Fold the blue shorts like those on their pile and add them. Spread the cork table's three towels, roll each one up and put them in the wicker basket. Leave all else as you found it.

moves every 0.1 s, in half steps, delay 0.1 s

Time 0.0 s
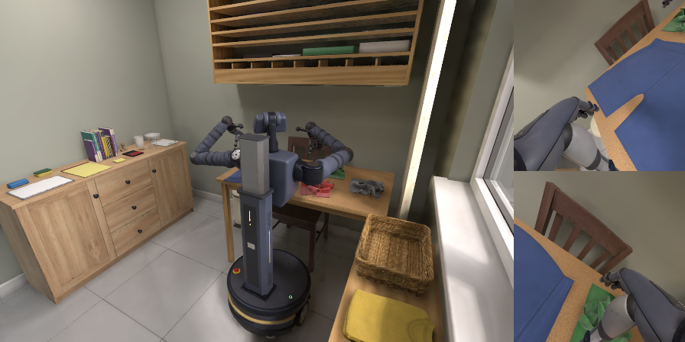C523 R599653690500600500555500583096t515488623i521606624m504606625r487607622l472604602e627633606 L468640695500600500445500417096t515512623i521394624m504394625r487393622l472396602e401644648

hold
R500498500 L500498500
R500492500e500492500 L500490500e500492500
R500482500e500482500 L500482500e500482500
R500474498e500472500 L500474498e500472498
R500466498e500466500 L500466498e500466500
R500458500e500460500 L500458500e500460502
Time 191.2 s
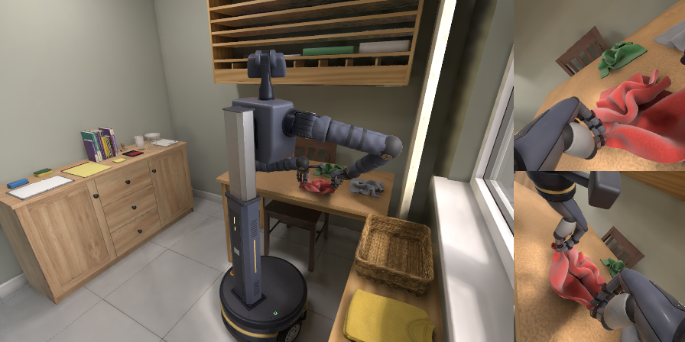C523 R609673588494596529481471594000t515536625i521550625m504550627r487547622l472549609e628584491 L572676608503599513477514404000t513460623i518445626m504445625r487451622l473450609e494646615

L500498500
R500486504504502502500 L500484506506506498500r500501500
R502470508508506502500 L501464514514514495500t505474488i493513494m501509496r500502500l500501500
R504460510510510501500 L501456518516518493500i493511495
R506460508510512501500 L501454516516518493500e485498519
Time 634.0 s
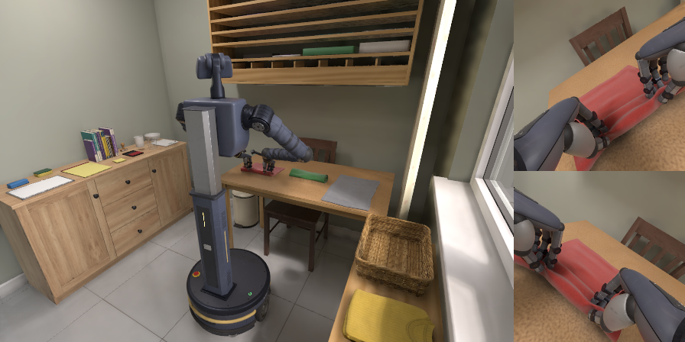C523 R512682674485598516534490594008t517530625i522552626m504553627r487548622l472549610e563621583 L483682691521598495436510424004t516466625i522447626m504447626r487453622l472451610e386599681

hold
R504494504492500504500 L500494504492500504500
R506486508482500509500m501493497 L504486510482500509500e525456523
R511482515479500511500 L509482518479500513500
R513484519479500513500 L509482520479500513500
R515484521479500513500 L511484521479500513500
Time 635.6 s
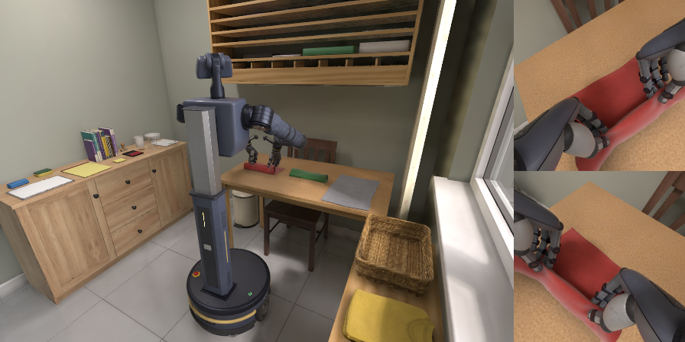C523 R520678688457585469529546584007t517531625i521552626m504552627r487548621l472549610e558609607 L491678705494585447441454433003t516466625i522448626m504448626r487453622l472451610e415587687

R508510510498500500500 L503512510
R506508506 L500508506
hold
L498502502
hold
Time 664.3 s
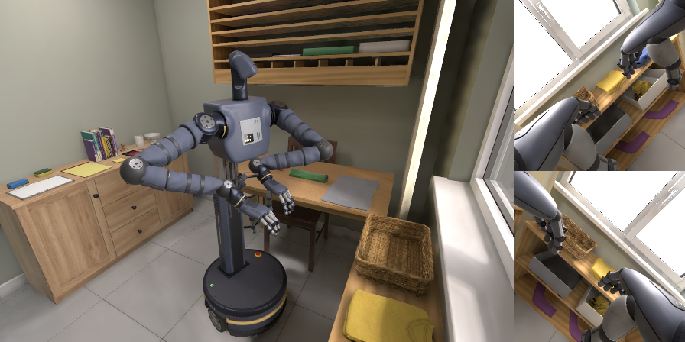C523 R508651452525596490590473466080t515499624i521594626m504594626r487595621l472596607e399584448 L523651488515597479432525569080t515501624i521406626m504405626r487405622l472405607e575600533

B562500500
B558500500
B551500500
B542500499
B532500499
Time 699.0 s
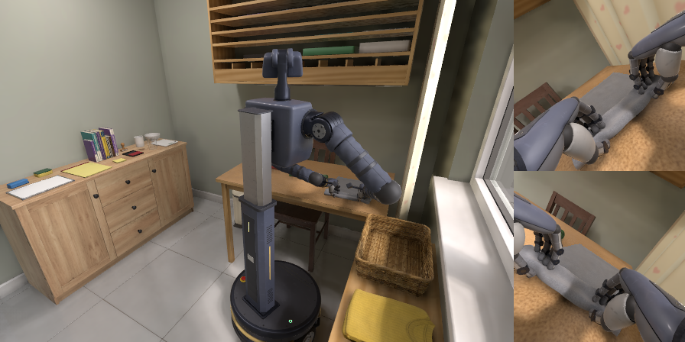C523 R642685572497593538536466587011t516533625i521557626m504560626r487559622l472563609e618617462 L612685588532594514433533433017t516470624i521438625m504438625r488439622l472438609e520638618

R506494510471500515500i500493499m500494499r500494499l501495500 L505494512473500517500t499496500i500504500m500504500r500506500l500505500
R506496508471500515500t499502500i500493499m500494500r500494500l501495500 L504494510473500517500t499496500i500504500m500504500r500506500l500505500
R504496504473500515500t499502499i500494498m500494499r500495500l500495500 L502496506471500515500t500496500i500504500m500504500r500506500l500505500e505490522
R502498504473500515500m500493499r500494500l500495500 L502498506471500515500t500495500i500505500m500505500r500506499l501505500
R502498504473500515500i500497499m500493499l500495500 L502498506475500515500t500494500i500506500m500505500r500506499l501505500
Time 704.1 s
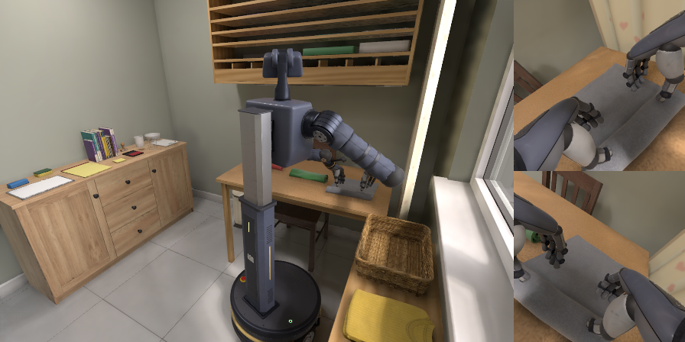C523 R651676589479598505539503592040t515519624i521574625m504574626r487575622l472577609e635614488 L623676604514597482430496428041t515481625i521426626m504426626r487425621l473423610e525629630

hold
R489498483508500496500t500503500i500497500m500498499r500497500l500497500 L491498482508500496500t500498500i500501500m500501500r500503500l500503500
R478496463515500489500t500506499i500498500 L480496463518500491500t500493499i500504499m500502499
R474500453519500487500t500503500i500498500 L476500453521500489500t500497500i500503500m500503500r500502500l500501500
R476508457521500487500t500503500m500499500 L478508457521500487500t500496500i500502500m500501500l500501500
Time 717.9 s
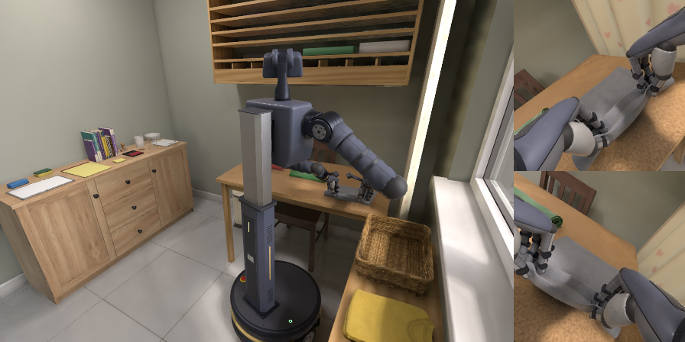C523 R640682567490598518546489588005t515533626i522551626m503553626r487548622l472549609e623613462 L611683583520598494427511432004t516466626i521447626m504446627r487452622l472451609e520637621

R511482515479500511500 L509484518479500513500e509486524
R511484519477500511500t501521494e532492542 L511484519477500513500e511484523
R513484521477500513500 L513486521477500513500e509484522
R517486523477500513500i499491497 L513488523477500513500
R515492525477500513500m501494498 L515492527479500513500
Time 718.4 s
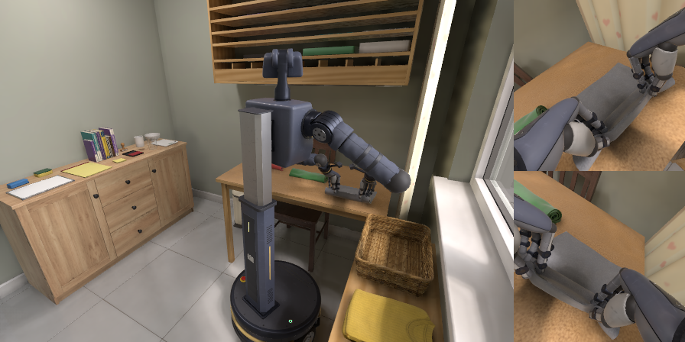C523 R642678570479598499547511588004t515533626i522550626m503553626r487548621l472549609e631611471 L613679587509596475427490432004t516466626i521448626m504446627r487453622l472451609e522634626

R515496527477500513500 L515496529479500513500
R517498527477500513500 L515500529477500513500
R517500527479500511500t501522493 L515502527477500513500
R517504525479500511500 L515504527479500513500
R515508523479500511500 L515508525479500513500
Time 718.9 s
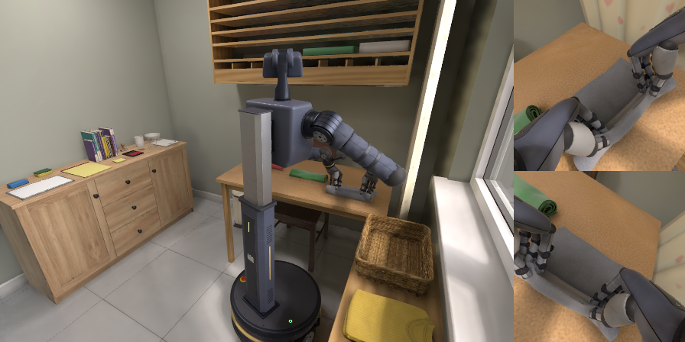C523 R646677577467592479544535583004t515533626i522550626m504552626r487548621l472549609e636613489 L617678593498589455430467437004t516466626i521448626m504447627r487453622l472451609e525630630

R513510521482500509500 L513510521482500509500
R511510517488498507500 L511510517488500507500
R509510512 L507510514
R506510508498500500500 L504510508
L502508504
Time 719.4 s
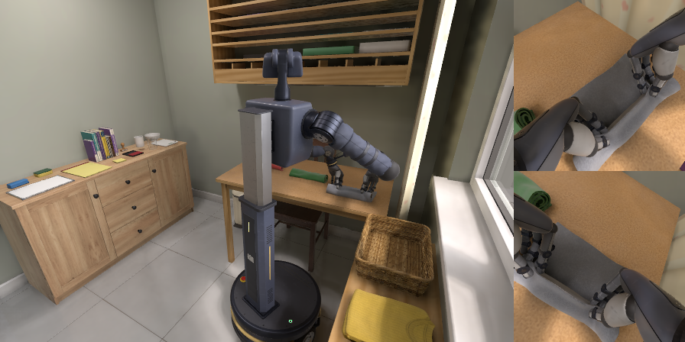C523 R649680581461586466540549578004t515533626i522550626m504552626r487548621l472549609e637613503 L620680598491582443433453443004t516466626i521448626m504447627r487453622l472451609e528628631

R502502500
Rm500494497
hold
R502500500502500500500t501521494 L500500500502500500500
R502502504508500496500t501513496i499499499m500501499r500506501l498506501 L502502504508500496500t500489496i500500499m500500498r500493501l498494501
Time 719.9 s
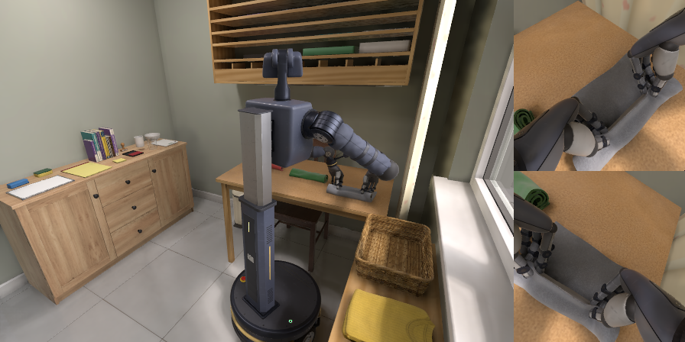C523 R650681582461586466540549577004t515533626i522550626m503552626r487548621l472549609e637614504 L620681599491582444433453442004t516466626i521448626m504447627r487453622l472451609e529628630

R504502506514500491500t500498498i500513501m500514500r499514501l498516502 L504502506514500493500t499504498i500488500m500488499r499484501l497483501
R504502506517500489500t500488498i499521500m501518499r499522501l499523501 L504502506517500489500t499514499i500481500m500483499r499477500l499478501
R502502506521500487500t500484498i499518499m501515499r500521500l502521499 L506502504521500487500t499517499i499481499m501486499r501484500l502480499
R502502506525500487500i499514498m501511499r501513499 L504502504523500487500i500486498m500489499r501492499l503491499e494502502
R500502506525500487500t500495500i499506499r501506499 L504500502523500487500t500505500i500494499r501494500l502494499
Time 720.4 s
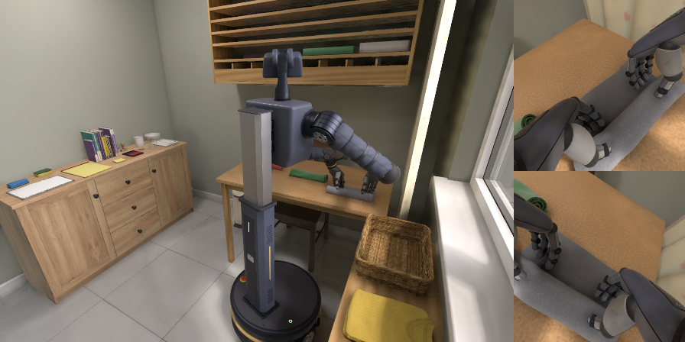C523 R651682584469593480544533584034t515522624i521571626m504571625r487571622l472573610e636615498 L622682601498590457430469436035t515479624i521429626m504430625r487431622l471427610e527629630

R500500504523500489500i500502500m500503500 L504498504523500487500t500501500m500497500
R500496504519500489500l500501500 L504496502521500487500r500496500
R502490502517500489500 L502492500517500489500
R500486502518500491500 L502486498516500491500
R498482496512500493500 L500482496512500493500
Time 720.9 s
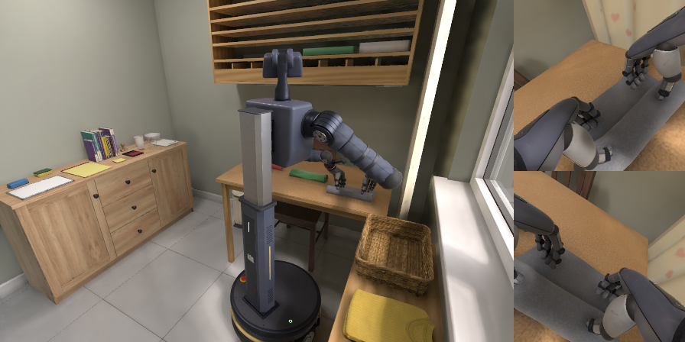C523 R652680586480598499546510588041t515519624i521575625m504575625r487575621l472577609e633616489 L623681602509596475427490432041t515481624i521425625m504425625r487425622l473423609e526630630

R494478492506500496500 L497478490506500496500
R491478484504500498500 L491478484504500498500
R489482481504500500500 L489480481504500498500
R491488486 L493488486
hold
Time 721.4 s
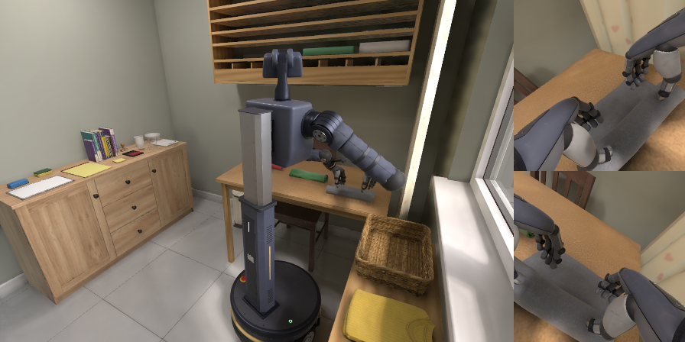C523 R650675583483598505546504589041t515519624i521574625m504575625r487575621l472577609e632615481 L622675599513597481427496432041t515481624i521425625m504425625r487425622l473423609e525631629

hold
hold
hold
R491498482510500494500t500502500i500498500m500498500r500498500l500498500 L489498485512500493500t500498500i500502500m500502500r500502500l500502500
R480496467521500487500t500505499m500499500 L481496471521500489500t500495500m500501500e493510488
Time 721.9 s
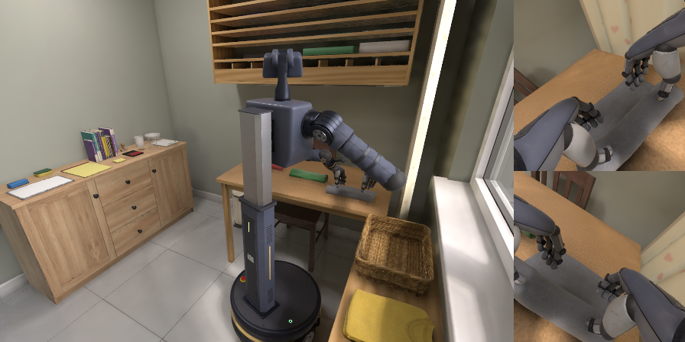C523 R650675583483598506546503589041t515519624i521574625m504575625r487575621l472577609e632614481 L622675599513597482427497432041t515481624i521425625m504425625r487425622l473423609e525631629

R476500461527500485500t500502500m500498500r500499500 L478498463525500485500t500498500i500502500m500502500l500501500e493514482
R476506465529498485500t500504500i500499500m500499500 L480506467527498485500t500497500e491516476
R481522475527498485500t500499500m500501500 L483524475527498485500t500501500e491518472
R487534483527498485500m500499500 L487534483527500485500e491518472
R491538488525498485500m500499500 L489538489525500485500e493516474
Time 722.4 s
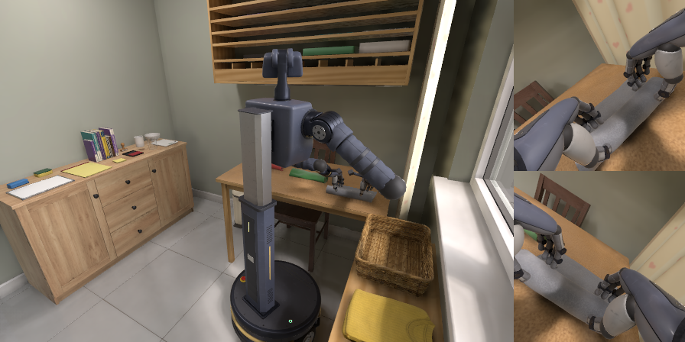C523 R645677575497595530544474586035t515523624i521572625m504574625r487573621l472575609e624615465 L617678591527596506429524434035t515478624i521428625m504428625r488427622l473425609e523634624

R494532492523500487500 L494532492523498485500e497512478
R496526498519500489500 L498524498519500489500
R500518500512500493500 L500516500512500493500
R502510502506500496500 L500508500506500496500
hold
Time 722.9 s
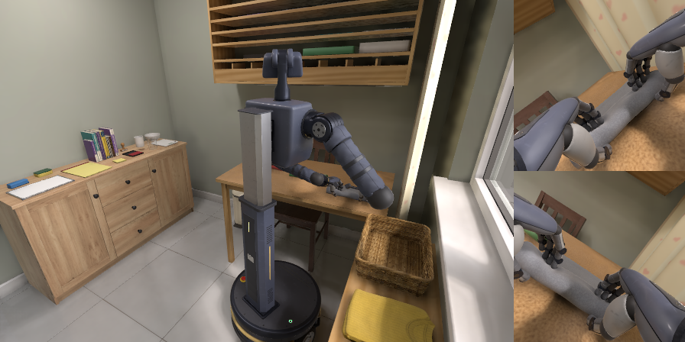C523 R644684574506589546540456581036t515521624i521572625m504572625r487573621l472575609e612623461 L616684591537590522433542439036t515479624i521428625m504428625r488427622l473425609e522637618

hold
hold
R500500502510500496500t500503500i500496500m500497500r500496500l500497500 L500502504510500496500t500496500i500504500m500504500r500504500l500504500
R502502504518500491500t500504500i500495500m500496500r500495500l500496500 L500502508517500489500m500505500r500505500
R502502506514500491500i500495500m500496500r500495500l500495500 L500502508514500491500t500496500i500504500m500505500r500505500l500504500
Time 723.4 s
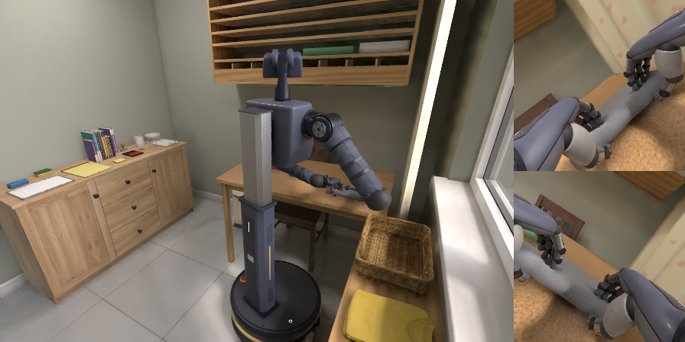C523 R645684575508586550538451578033t515523624i521570625m504571625r487571621l472573609e610624461 L617685591539588527434548442032t515477624i521429625m504430625r488429622l473427609e522638618

R502498506t500503500i500495500m500496500r500495500l500495500 L500498508t500496500i500505500m500505500r500505500l500505500
R504496506498500502500t499503500i500495500m500496500r500495500l500495500 L502496508498500502500t500496500m500505500r500505500l500505500
R504496506494500504500t499503500i500495500m500496500r500495500l500494500 L502496508492500504500t499496500i500505500m500505500r500505500l500505500
R504492508484500509500t499504500i500494500m500496500r500495500l500494500 L503496510484500509500t499495500i500505500m500505500r500505500l500505500
R504492508477500513500t500504500i500494500m500496500r500495500l500494500 L503492510477500513500t499495500i500505500m500505500r500505500l500505500
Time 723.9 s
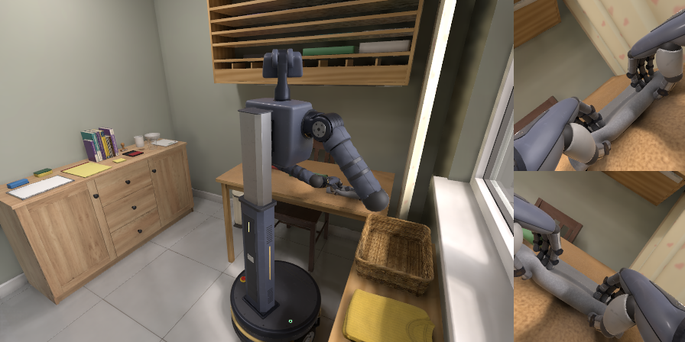C523 R645684576509586551538450578023t515526624i521563626m504565625r487563622l472565610e609626462 L617684593540588527434548442022t516473625i521435626m504437626r488437622l473434609e522638618

R506492508473500515500t500505500i500493499m500495500r500495500l501494500 L503492510473500517500t499494500i500506500m500506500r500506500l500505500
R506494508471500517500t500506500i499492499m500495500r500495500l501494500 L503494512473500517500t499493499i500507499m500506499r500506500l500506500e503488522
R506494506471500515500t500505499i499492499m500495500r500494500l500494500 L502496508473500515500t499492499i500507499m500507499r500506500l500506500e503486522
R504496504473500515500t500503499m500494500r500494500l500494500 L502496506473498515500t499492499i500507499m500507499r500506499l500506500
R502498500482500509500i500493499m500494499r500494499l500494500 L500498504483500511500t499497499i500507499m500507499r500507499l500506500
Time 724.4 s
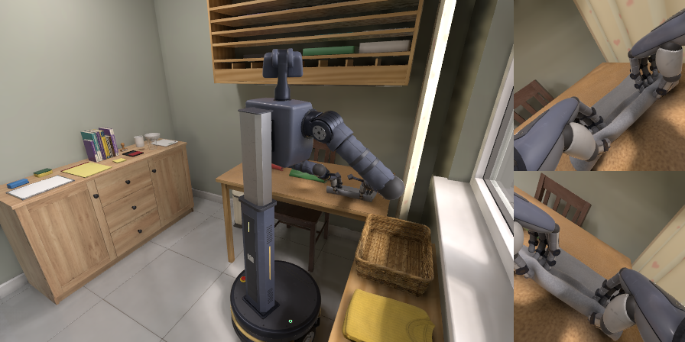C523 R646682577496596528543477587015t516528625i521556626m504559626r487556622l472555610e624616467 L617683594526596504429522433013t516469625i521441626m504442626r487445622l472443609e522635624

Ri500493499m500494499r500493499l500494500 Li499508499m500508499r500507499l500506500
Ri500493499m500494500r501493499 L496500498500500500500i499508499m500502499r500506500l500505500
R500500498i500494498 Li500508499
Rm500494499 L498502500i500509498
Rt499508499m500498499 Lt499491498i499505498m500505498r501502499
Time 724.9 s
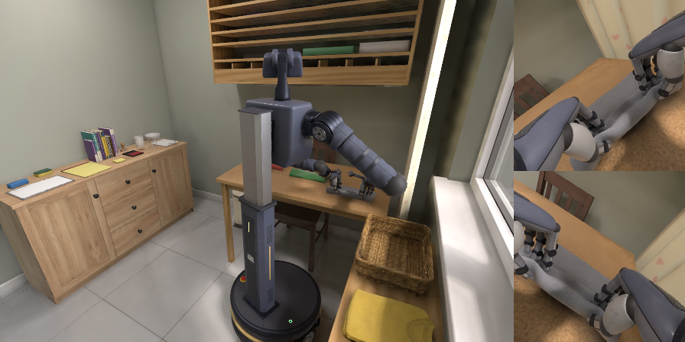C523 R646682577493597523544483588012t516523625i521549625m504552626r488549622l472548610e627614470 L617682594523597499429517432012t516472625i522446627m504444626r487451623l472451610e522634625

Rt500514498i499497499m500497498 Lt500486496i499507497m500506498
Rt500519496i499495498m500496498 Lt500481495i499508497m500507498
Rt500520495i499494497m500495498
Ri499492497
Li499510496m501506497
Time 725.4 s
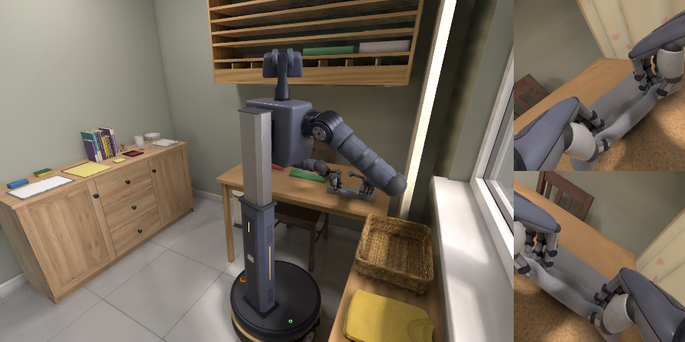C523 R646682577493597523544483588008t516527625i521549625m504551626r488548622l472548610e627614470 L618682594523597499429516432009t516470625i522446627m503446627r487451622l472451610e522634625

R502500498498500500500
R506494504490500506500 L500494504490500506500
R508486510481500511500 L503486510481500513500
R513482513477500513500 L507484518477500515500
R515484517475500513500 L509484522477500515500
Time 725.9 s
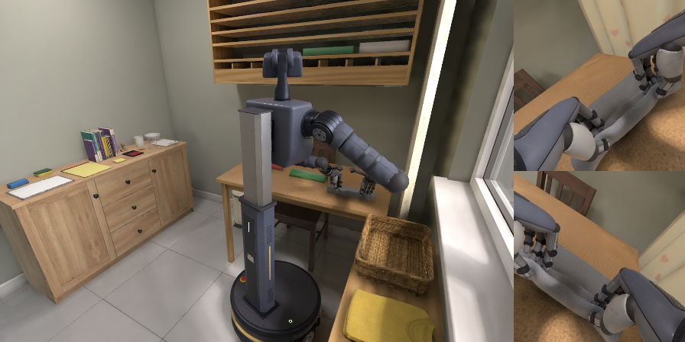C523 R647680578487598513545494589007t516527625i521548625m504550626r488548622l472548610e630612473 L618680595518598490428506431008t516470625i522446626m504447626r487452622l472451610e522633626

R515484521475500513500e531488553 L511486523477498513500
R517486523475500513500e527490559 L513488525475498513500
R519490525475500513500e521494565 L513492527475500515500
R519496527475500513500e518496569 L513496529477500515500
R519500527475500513500 L513502529477500515500
